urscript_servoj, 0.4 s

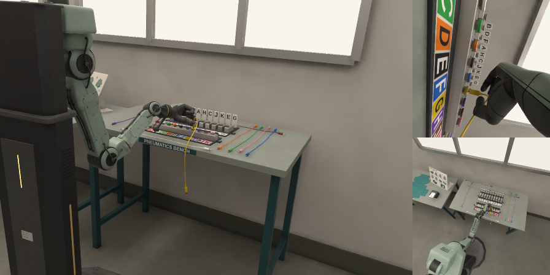R joints 12 11 111 -28 -47 -44, 692 -241 944, 34 -87 -37, 94 29 19, 7, tips 23 38 129, 24 75 131, 8 52 89, -14 48 79. Torso joints 550. Base. Camera -875 -831 1400, 90 30 -31, 34 -94 7
servoj([0.2015, 0.1994, 1.9379, -0.4852, -0.8229, -0.7708])
rq_move(241)
set_thumb([0.023, 0.038, 0.129])
set_index([0.024, 0.075, 0.131])
set_middle([0.008, 0.052, 0.089])
set_ring([-0.014, 0.048, 0.079])
set_torso([0.550])
set_base([0.000, 0.000, 0.0000])

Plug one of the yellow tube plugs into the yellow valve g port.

servoj([0.2007, 0.2000, 1.9375, -0.4881, -0.8244, -0.7684])
rq_move(251)
set_thumb([0.023, 0.042, 0.129])
set_index([0.025, 0.070, 0.131])
set_base([0.000, 0.000, 0.0001])
